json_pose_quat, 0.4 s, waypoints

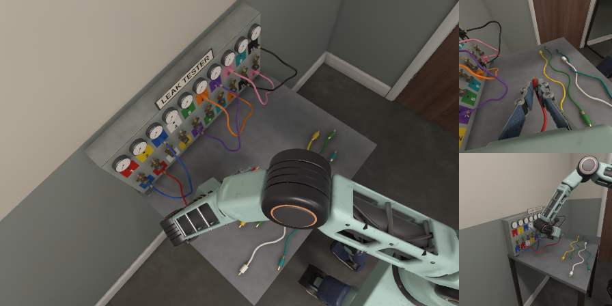R 495 52 121, -5 -83 -55, -100 6 0, 13. Base. Camera 319 224 938, 30 -21 -93, -75 -65 -10
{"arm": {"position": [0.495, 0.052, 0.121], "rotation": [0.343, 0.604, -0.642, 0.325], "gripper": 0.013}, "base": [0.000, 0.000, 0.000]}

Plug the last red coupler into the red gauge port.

{"arm": {"position": [0.524, 0.108, 0.170], "rotation": [0.273, 0.724, -0.483, 0.411], "gripper": 0.000}}
